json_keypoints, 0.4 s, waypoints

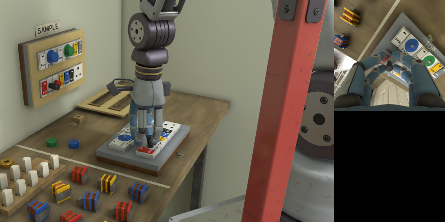R 679 127 850, 1 3 -100, 99 -16 0, 11, tips 18 -14 146, 18 13 147, -18 15 147, -18 -15 147. Base. Camera -35 469 1265, 80 -45 -40, -47 -88 5
{"arm": {"points": [678.5, 123.1, 969.7, 664.3, 129.7, 849.8, 694.7, 124.8, 849.8], "thumb": [18.5, -13.6, 146.4], "index": [18.4, 13.2, 146.5], "middle": [-18.4, 14.7, 146.9], "ring": [-18.4, -15.1, 147.2]}, "base": [0.0, 0.0, 0.000]}

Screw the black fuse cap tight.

{"arm": {"points": [687.1, 117.0, 969.7, 683.5, 132.4, 849.8, 698.3, 105.5, 849.8], "thumb": [18.5, -13.9, 146.5], "index": [18.4, 12.9, 146.5], "middle": [-18.4, 6.6, 143.9], "ring": [-18.4, -10.5, 146.0]}}
